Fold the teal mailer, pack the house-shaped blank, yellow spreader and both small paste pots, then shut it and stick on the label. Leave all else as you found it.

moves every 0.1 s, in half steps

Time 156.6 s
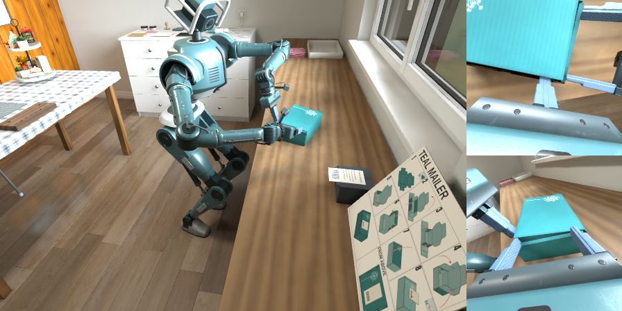C534 R554655538549532581585501448100e455628479 L544655555529594482447500415000e556596634

L508502497
hold
L508500497
L508494497
L509486495
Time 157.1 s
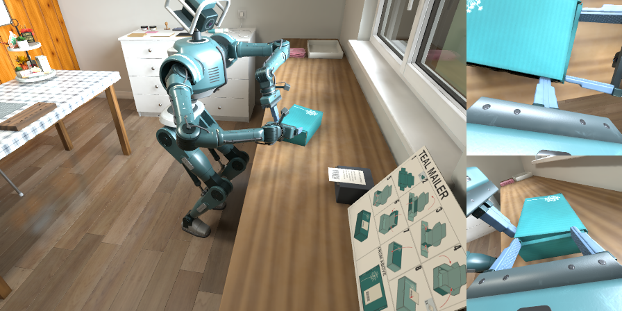C534 R554655538549532581585501448100e455628479 L544654555528594482447500415000e556596634

L512480496
L512478496
L513474494
L515472493
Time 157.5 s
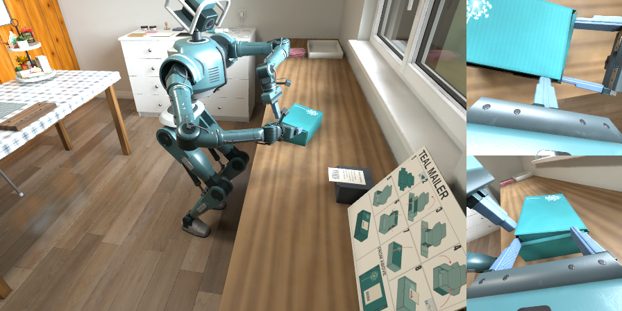C534 R554655538549532581585501448100e455628479 L545649554528594482447500415000e556594634

L515470493
L513472494
L511470494
L509470493
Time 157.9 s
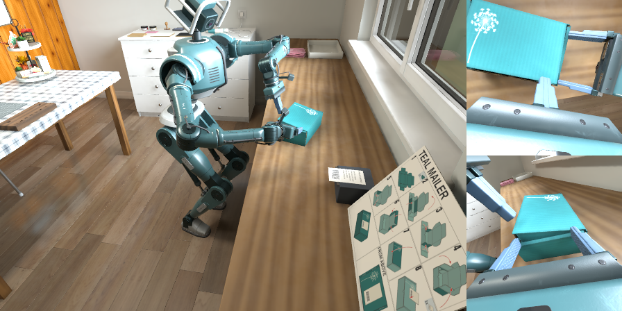C534 R554655538549532581585501448100e455628479 L547643553529594482447500415000e556591634

L509472493
L511474494
L508484497
hold
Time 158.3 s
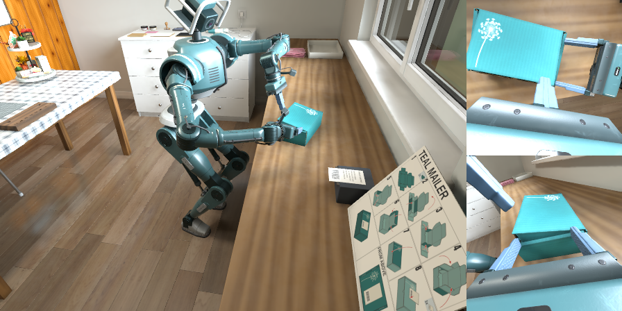C534 R554655538549532581586501448100e455628479 L549638552529594482447500415000e556588634

hold
L502502499
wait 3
L503504498
hold
hold
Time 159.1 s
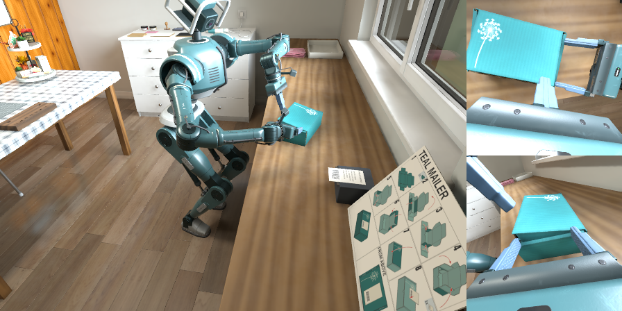C534 R554655538549532581585501448100e455628479 L549639552529594482447500415000e556589634

hold
L487528528e506504521
L476554554e513518543
L488562556e512524541
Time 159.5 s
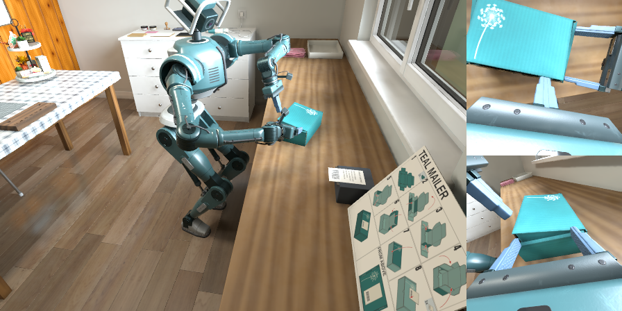C534 R554655538549532581586501448100e455628479 L546646559529594482447500415000e557590638

L507556538
L516550520
R498518501 L516542510
R498508501 L510532503
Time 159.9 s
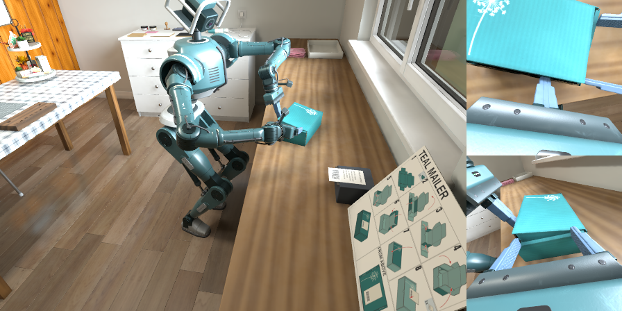C534 R554655538549532581586501448100e455628479 L548655563529594482447500415000e558595643

R498500501 L504524499
R498496501492502503500 L502516499
R499494498491506505500
R495498494485512510500
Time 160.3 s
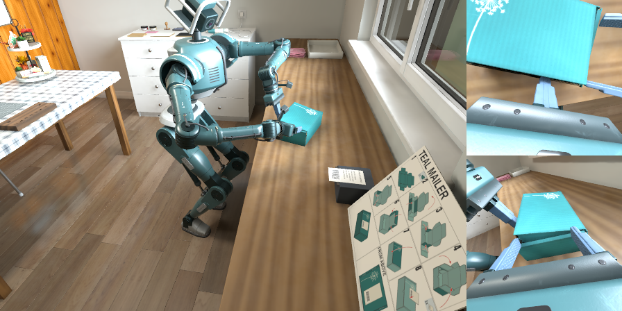C534 R554654538550538578584501446100e455625478 L548656563530594481447500415000e558596643

R493500491480518513500
R498500497485514510500
R504500505
R507502509
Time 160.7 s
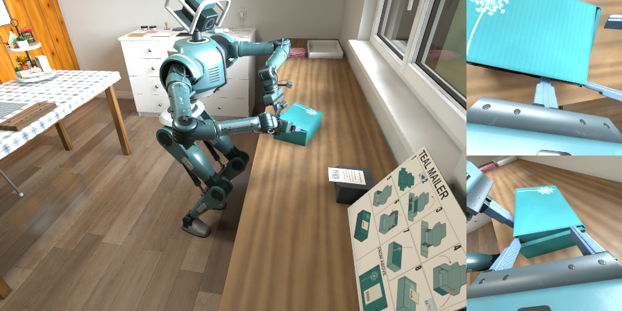C534 R553653538553547570580500440100e454619475 L548656563530594481447500415000e558596643

R507502509
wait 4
R503502500
hold
hold
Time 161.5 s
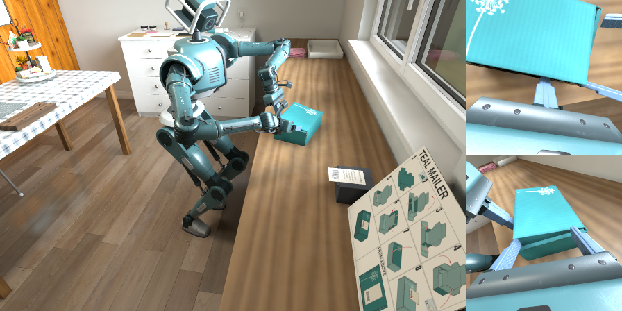C534 R554654539553547571580500440100e455620476 L548656563530594481447500415000e558596643

R502502499
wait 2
R503494500507500505500
R506488501514500512500
R507482499521500514500
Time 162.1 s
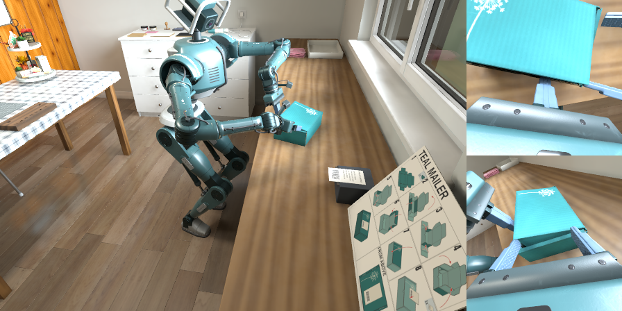C534 R554652539551545574580508440101e456620476 L548656563530594482447500415000e558596643

R509478498525502516500
R509478498529504518500
R510478497528504519500
R510478497525502521500e515498503
